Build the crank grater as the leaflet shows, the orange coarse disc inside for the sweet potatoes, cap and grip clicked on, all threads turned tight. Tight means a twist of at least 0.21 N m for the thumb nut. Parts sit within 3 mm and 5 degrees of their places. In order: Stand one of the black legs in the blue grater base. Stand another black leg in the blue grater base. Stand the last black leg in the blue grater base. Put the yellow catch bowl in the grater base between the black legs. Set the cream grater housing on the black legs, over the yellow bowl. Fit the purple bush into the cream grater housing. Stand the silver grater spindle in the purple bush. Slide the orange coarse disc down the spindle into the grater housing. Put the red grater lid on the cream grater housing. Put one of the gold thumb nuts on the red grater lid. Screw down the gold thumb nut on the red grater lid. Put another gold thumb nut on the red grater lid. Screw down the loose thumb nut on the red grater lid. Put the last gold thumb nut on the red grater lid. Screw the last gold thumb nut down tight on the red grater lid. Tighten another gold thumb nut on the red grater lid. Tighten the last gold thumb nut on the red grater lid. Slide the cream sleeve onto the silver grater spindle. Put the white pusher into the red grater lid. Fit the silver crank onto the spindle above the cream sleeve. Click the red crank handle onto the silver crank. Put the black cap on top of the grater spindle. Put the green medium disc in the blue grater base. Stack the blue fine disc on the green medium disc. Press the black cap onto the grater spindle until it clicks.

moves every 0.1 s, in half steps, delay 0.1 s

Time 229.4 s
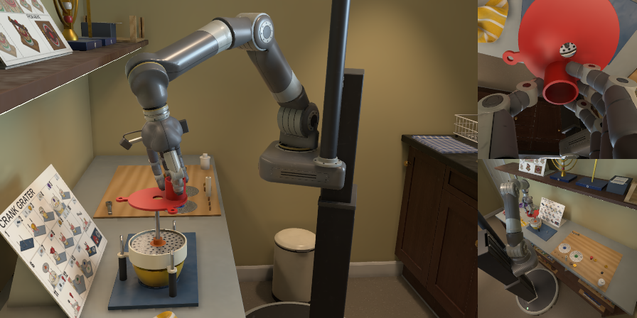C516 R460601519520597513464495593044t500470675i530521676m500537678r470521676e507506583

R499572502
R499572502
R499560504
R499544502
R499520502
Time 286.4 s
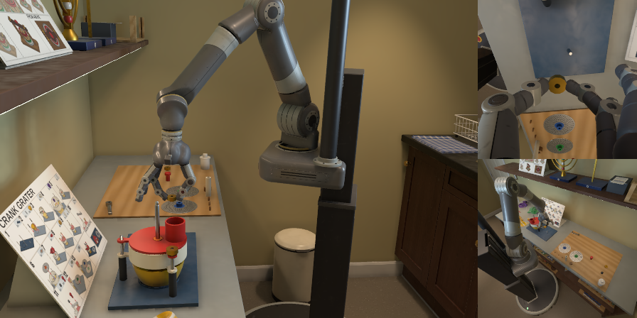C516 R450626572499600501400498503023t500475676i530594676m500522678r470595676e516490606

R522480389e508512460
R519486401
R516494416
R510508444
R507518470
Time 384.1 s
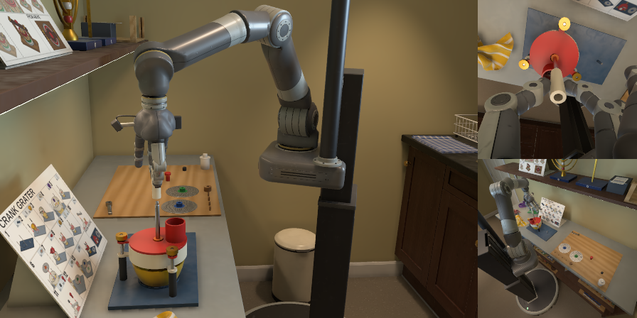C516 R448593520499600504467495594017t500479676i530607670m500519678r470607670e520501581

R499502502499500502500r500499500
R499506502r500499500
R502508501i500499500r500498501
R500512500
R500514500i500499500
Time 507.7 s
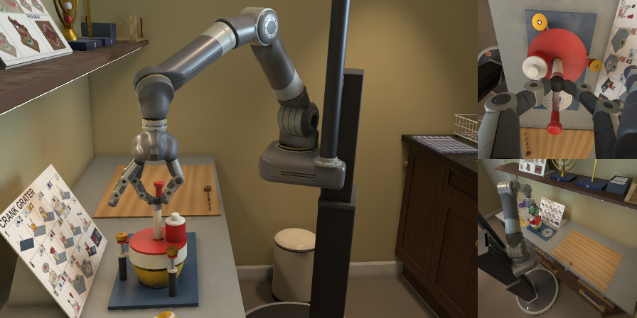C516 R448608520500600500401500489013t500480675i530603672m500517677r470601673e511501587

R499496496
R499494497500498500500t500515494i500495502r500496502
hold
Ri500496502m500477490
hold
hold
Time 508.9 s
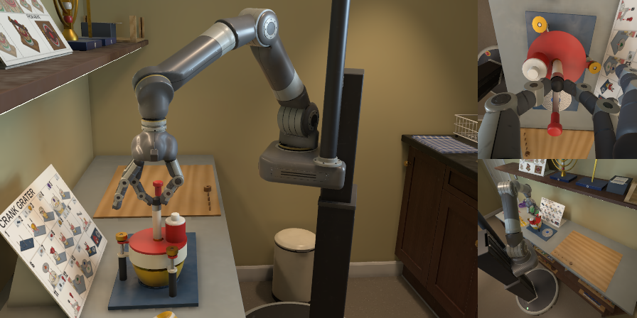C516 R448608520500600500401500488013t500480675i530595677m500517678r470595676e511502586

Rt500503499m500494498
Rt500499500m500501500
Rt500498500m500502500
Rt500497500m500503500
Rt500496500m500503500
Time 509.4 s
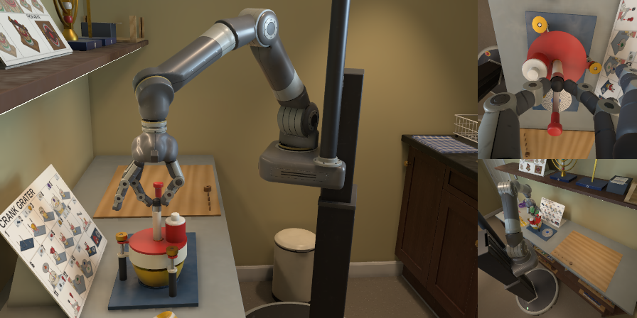C516 R448609520500600500401500488019t500478675i530595677m500520678r470595676e511502586

Rt500493500i500515492m500507500r500514492
Rt500495500i500520488r500517491
Ri500520487m500504500r500517490
Ri500516489r500515490
Ri500511492r500513490
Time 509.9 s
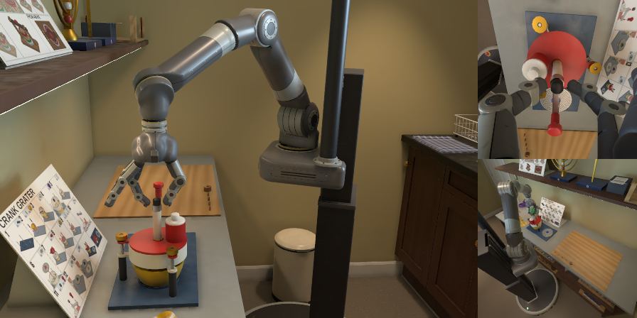C516 R448609520500600500401500488031t500472676i530617663m500526678r470615665e511502586

Ri500507495
Rr500505496
Ri500501499
Rr500501499
R500498500i500502498
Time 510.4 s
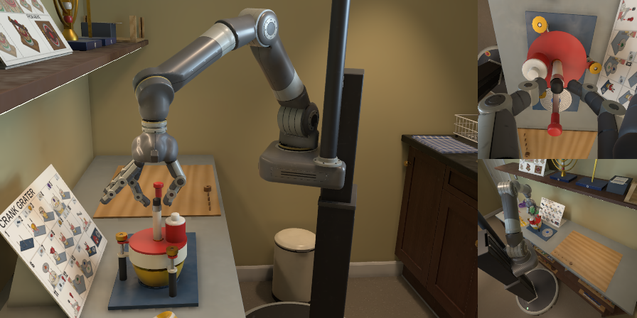C516 R448609520500600500401500488031t500472676i530623659m500526678r470624657e511502586

R499482502
R500464500r500503497
R503442499i500503497
R510424497t500496500m500504500
R524412492t500487500m500513500
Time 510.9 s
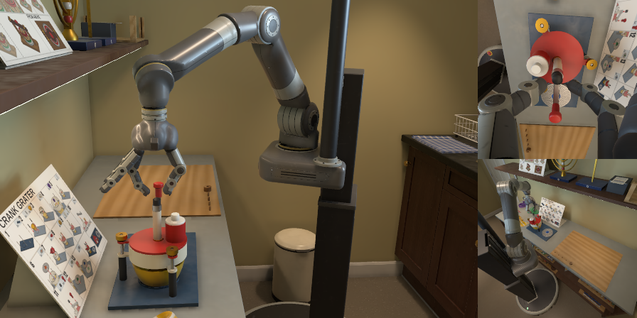C516 R449596519500600500401500488033t500471676i530622659m500527678r470622659e513499589

R542408485t500479500m500520500
R547412483500500500500t500475500m500525500
R544420484
R535436487
R525456490
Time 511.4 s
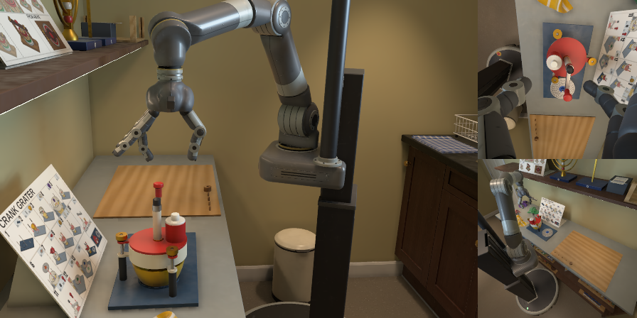C516 R460574515500600500401499488086t500445676i530622659m500555678r470622659e521494593

R515488495
R508514496
R503516499
hold
hold
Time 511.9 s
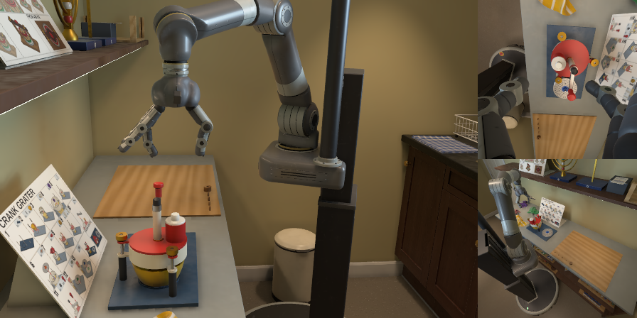C516 R462574514500600500401500488089t500443676i530622659m500556678r470622659e522493592

hold
hold
hold
hold
hold
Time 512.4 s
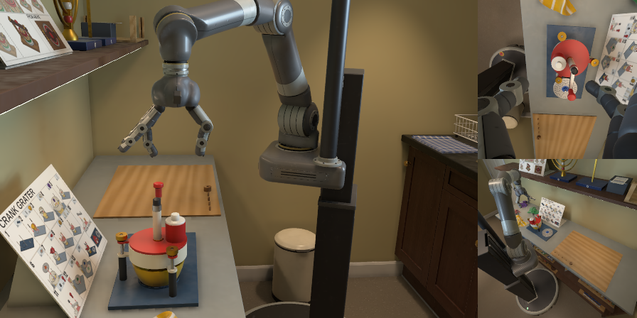C516 R462574514500600500401500488089t500443676i530622659m500556678r470622659e522493592

hold
hold
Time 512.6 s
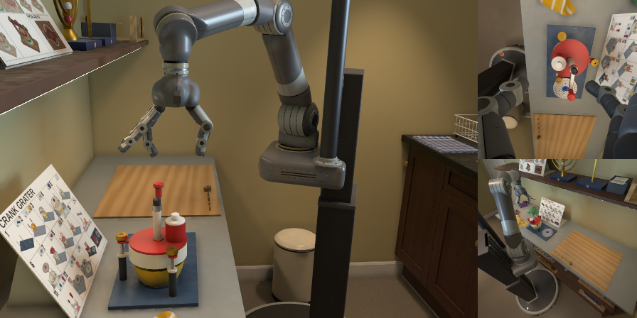C516 R462574514500600500401500488089t500443676i530622659m500556678r470622659e522493592

R500500500
done
